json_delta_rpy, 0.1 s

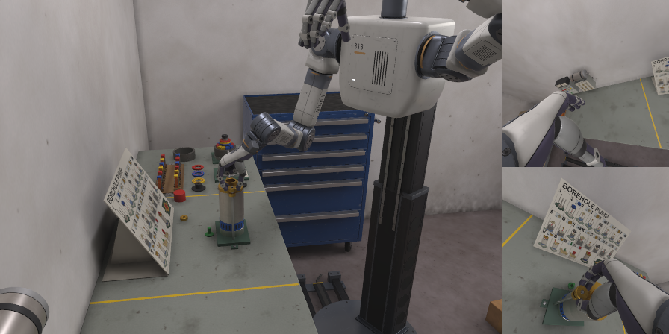R 487 -218 1009, 1 1 -100, 67 -74 0, 21, tips 14 28 125, 24 64 125, 7 63 124, -10 42 56, -21 41 51. L 530 192 1496, 0 0 -100, -100 0 0, 96, tips 15 12 123, 21 -106 124, 4 -106 125, -13 -107 122, -28 -104 102. Base. Camera 1175 795 1589, -56 -74 -39, -80 61 -1

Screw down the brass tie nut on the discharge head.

{"right": {"grip": 0.30, "thumb": {"thumb_x": -0.2, "thumb_y": -2.8, "thumb_z": 0.3}, "index": {"index_x": 0.1, "index_y": 3.1, "index_z": 0.1}, "middle": {"middle_x": 0.4, "middle_y": 2.3, "middle_z": 0.1}}}
